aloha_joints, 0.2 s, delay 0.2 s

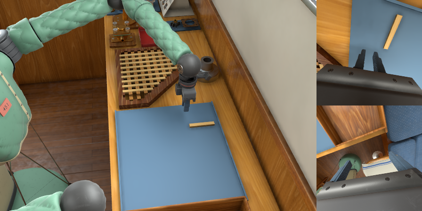R joints 7 105 7 111 109 -97 23, 568 -609 1074, 0 0 -100, 0 -100 0, 110. L joints 107 26 -107 89 105 -81 66, 841 31 911, -1 0 -100, 12 -99 0, 23. Torso joints 510. Base. Camera 706 -942 1871, 2 71 -70, 100 -2 0
[1.860, 0.450, -1.862, 1.554, 1.841, -1.413, 1.160, 0.21, 0.120, 1.841, 0.128, 1.942, 1.910, -1.695, 0.393, 1.00, 0.510, 0.000, 0.000, 0.000]

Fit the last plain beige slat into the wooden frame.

[1.815, 0.318, -1.853, 1.334, 1.846, -1.421, 1.080, 0.21, 0.122, 1.841, 0.129, 1.943, 1.911, -1.696, 0.395, 1.00, 0.510, 0.000, 0.000, 0.000]
